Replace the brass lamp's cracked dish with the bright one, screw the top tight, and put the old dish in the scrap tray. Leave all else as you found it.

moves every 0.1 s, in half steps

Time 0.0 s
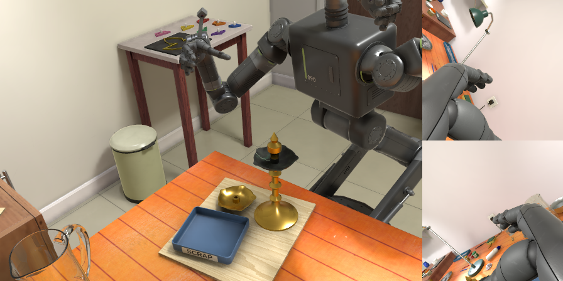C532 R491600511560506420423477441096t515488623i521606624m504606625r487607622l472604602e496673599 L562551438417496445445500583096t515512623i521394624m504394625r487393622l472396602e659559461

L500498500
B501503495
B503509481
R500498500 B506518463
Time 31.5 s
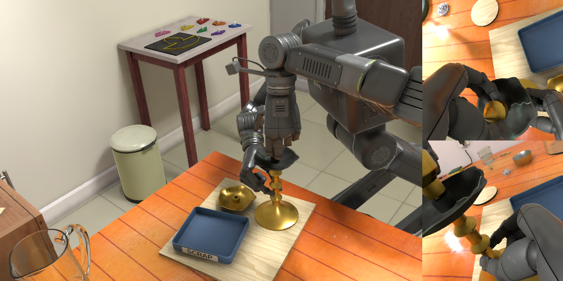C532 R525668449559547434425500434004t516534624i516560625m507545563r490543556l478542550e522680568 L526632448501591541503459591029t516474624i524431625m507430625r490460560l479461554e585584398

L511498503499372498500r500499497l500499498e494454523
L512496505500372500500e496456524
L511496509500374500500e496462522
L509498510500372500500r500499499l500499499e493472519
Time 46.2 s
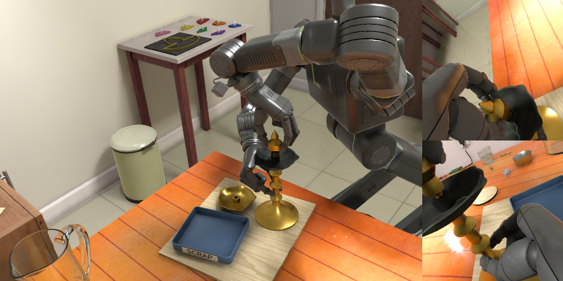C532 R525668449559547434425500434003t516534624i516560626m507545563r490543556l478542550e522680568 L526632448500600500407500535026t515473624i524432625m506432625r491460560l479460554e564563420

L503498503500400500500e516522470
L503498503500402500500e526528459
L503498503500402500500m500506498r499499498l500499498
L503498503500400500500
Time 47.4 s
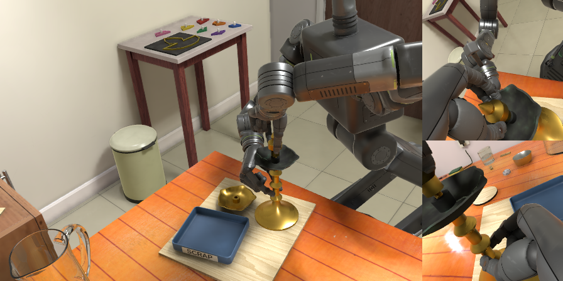C532 R525668449559547434425500434003t516534624i516559626m507545563r490543556l478542550e522680569 L527632448501600500516500401027t514474624i524433625m507433625r490457556l478458551e600570405

L502498506498404501500
L502496506499416502500
L501494504499432502500
L501494504499456502500t503485496m500505498
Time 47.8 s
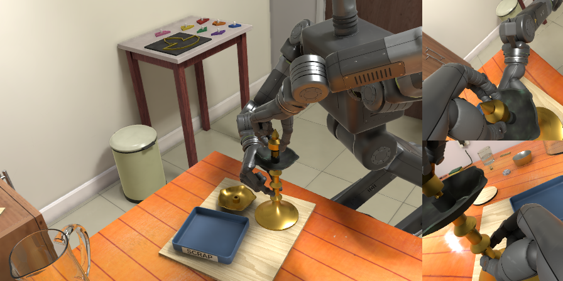C532 R525668449558547434425500434003t516534624i516560626m507545563r490543556l478542550e522680569 L527631448501600500569500427027t514474624i524433625m507433625r490457556l478458551e613562414

L501494504498478501500
L501494502500492500500t503487498i499505499m500504499
L501492502t502486497m499505498
Lt502487497i499506498
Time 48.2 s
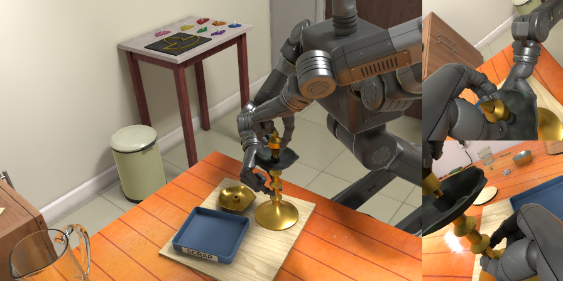C532 R525668449558547434425500434003t516534624i516560626m507545563r490543556l478542550e522680568 L527630448500600501576500435027t515473624i524432626m506432625r490457556l478458551e615559417

Li499507498m500506498
L499498502
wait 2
R501498502500500500500
hold
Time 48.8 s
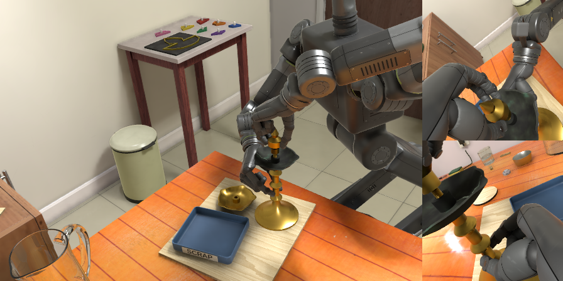C532 R525668449558547434425500434003t515534624i516560626m507545563r490543556l478542550e522680569 L527630448500600500576500435027t515473624i524432625m507432625r490457556l478458551e615559417

hold
Rt501519493
R501498502
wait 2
Lt501486496
Rt501514496i502488496 L500496500498500501500
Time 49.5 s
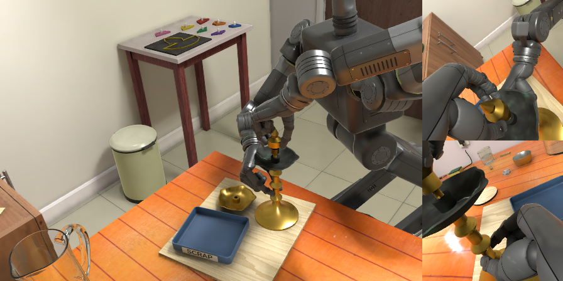C532 R525667449558547434425500434003t515534624i516560626m507545563r490543556l478542550e522680568 L527630448500600500576500435027t515473624i524432625m507432625r490457556l478458551e615559417

Rt500504499i500496499 L502488491497500503500
Rt500499500i500501500 L502482477491500507500
Rt500499500i500501500 L504482449484500515500
R499498504t500498500i500502500 L507482423477500521500
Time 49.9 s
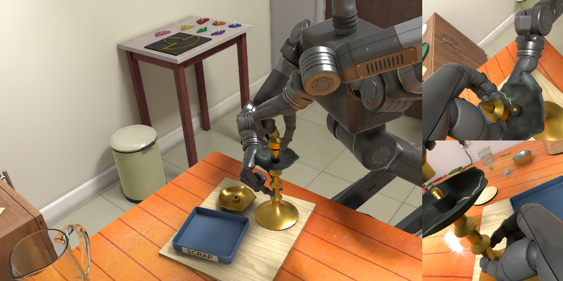C532 R525667449558547434425500434006t515532624i516561626m507545563r490543556l478542550e522680568 L527628443495600494576500435026t515473624i524432625m507432625r490457556l478458551e619559418

R493500510t500498500i500502500 L507472409472500525500
R482498524t500494500i500507500m500500502r500499502l500499501 L506460413470500525500
R465488543500500500500t500490500i500510500m500498504r500498504l500499503 L505446424468500526500
R453472559m500499504r500497505l501498506 L504438434469500523500
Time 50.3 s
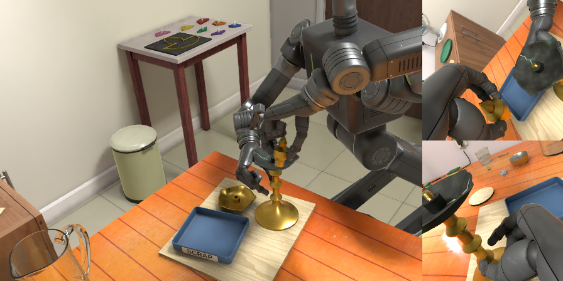C532 R522667453558547434425500434015t515526624i516568626m507544565r490542558l478541552e520679573 L527621424478594475576501435026t515473624i524432625m507432625r490457556l478458551e631563420

R448452567505504503500m499499507r500499506l500499504 L505446453478500517500e533516507
R453436561512510505500m499500506 L504464470486500510500e522520496
R470420540519516507500m500500506r500501503l500500502e440436507 L502482485493498506500e510514493
R488410518522522510500m500500502r500500502e423406485
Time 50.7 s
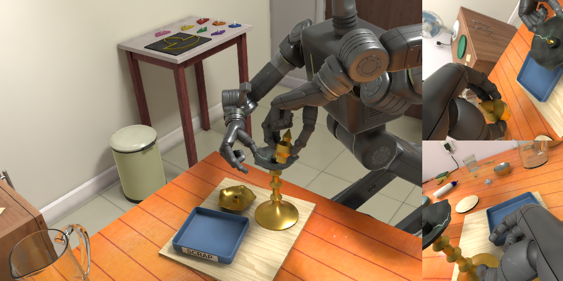C532 R512656465553553434421502439022t515521624i516573626m506543572r490541564l478540556e510671580 L528613416470588465576500435026t515473624i524432625m507432625r490457556l478458551e636566420

R501406504524526512500m500500502r500500502e418380467
R508408498525526514500l501500502e428370452
R516418489525524514500r500499501e444368437
R526436480524524512500e462370426 L501498504
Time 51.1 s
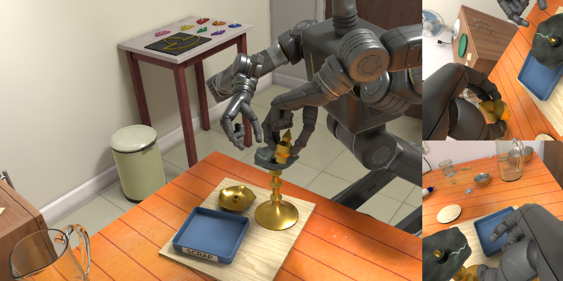C532 R513638464535569436411503454022t515521624i516573626m506543574r490541566l479540559e496646571 L528613416470588464576500435026t515473624i524432625m507432625r490457556l478458551e636566420

R536454467526524511500l500499501e481374412 Lt500487497
R545470454524524512500e501374402
R553486445524524512500e518374397
R555496445522522512500e535380398
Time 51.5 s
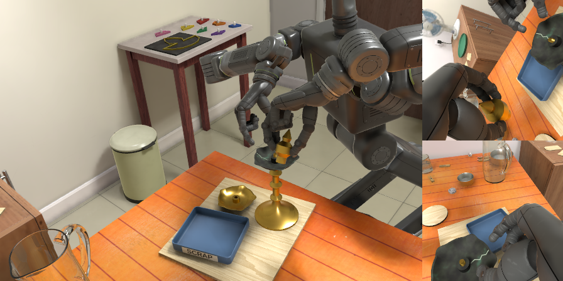C532 R520633456519581445404502471022t515521624i516573626m506543574r490540566l478539560e495621552 L528613416470588464576500435027t514473624i524432625m507432625r490457556l478458551e636566421

R544500456517518510500e538404421
R530500473512512505500e531434449
R514500490e518466474
hold
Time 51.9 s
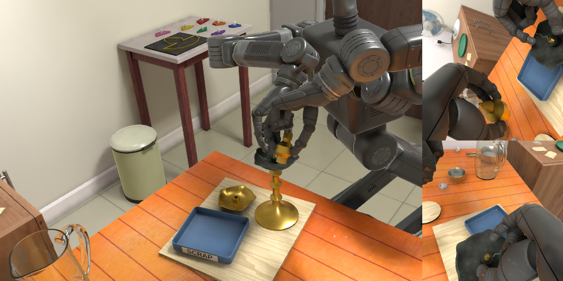C532 R527633449510587451402500480022t515521624i516573626m506543574r490540566l478539560e501606541 L528613416470588464576500435027t514473624i524432625m507432625r490457556l478458551e636565421

hold
hold
Ri499498499
R500506500t500501500e502496499
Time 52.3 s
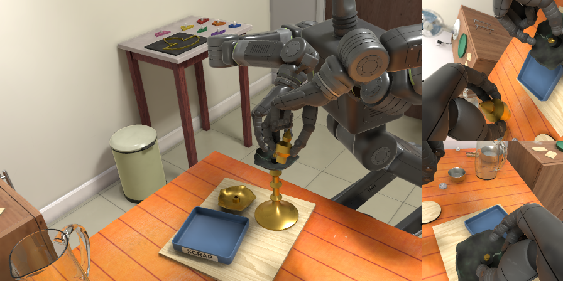C532 R527633449510587451402500480022t515521624i515572626m506543574r490540566l478539560e501606541 L528613416470588464576500435027t514473624i524432625m507432625r490457556l478458551e636566421

R500514500t500505500i500494499e501490502
R499524502t500502500i500499500e501484504
R499532502t500502500i500499500e501482504
R499528502t501509498i501492498m500500498r500500498l501501498e502484501
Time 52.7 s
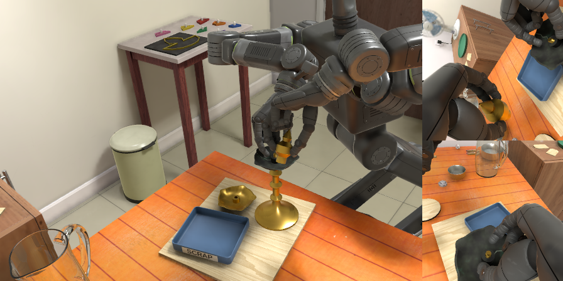C532 R527638449510587451402500480018t515524624i515569625m506543574r490540566l478539560e501603542 L528613416470588464576500435027t514473624i524432625m507432625r490457556l478458551e636566421

R501522504t500501500i500499500m500501500r500501500l501500500e502490499
R501510504t500507499i500494499m500500499r500500499l500500499e502492499
Rt500511497i501489497m500500497r500500497l500500498
Rt501514496i502486496r500500497
